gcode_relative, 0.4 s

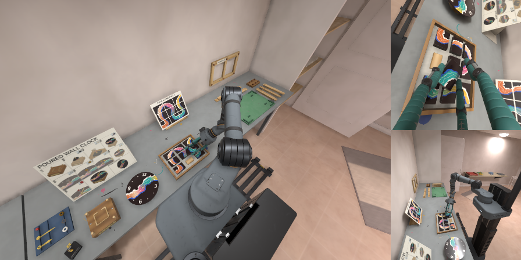R 401 -183 93, 34 64 -69, 33 60 73, 60. Base. Head -41 52. Camera -3 120 949, 47 -41 -78, -65 -76 0

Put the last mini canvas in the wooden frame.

G91 G1 X-24.8 Y35.1 Z-12.5 A0.0 B-0.3 C20.3 S57.1
